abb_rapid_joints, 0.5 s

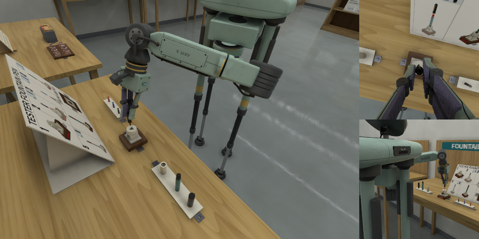R joints -35 109 71 109 83 93 -65, 696 -186 139, 32 -7 -95, -20 -98 0, 13. Torso joints 588. Camera 1072 164 569, -68 -29 -67, -44 89 6
MoveAbsJ [-35.5,108.5,71.2,109.2,83.3,93.0,-65.3], vmax, fine, tool0;
g_MoveTo 13.0;
Set_torso [588.1];

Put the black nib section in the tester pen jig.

MoveAbsJ [-36.3,106.2,74.5,112.3,86.3,90.2,-66.7], vmax, fine, tool0;
g_MoveTo 11.5;
